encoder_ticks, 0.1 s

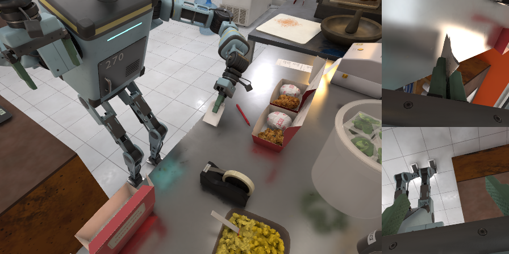R joints 33 119 32 125 -42 101 -133, 276 -332 370, 0 0 -100, 0 -100 0, 110. L joints 93 42 -83 94 -68 47 -144, 520 68 49, 1 -76 -65, 1 -65 76, 2. Torso joints 426. Camera 844 -515 670, -42 53 -73, 81 58 -4
2422,3404,2410,3474,1569,3198,532,110,3108,2521,1105,3121,1269,2587,415,2,426

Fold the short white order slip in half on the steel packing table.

2422,3403,2409,3474,1568,3198,532,110,3119,2529,1080,3120,1234,2603,433,0,426
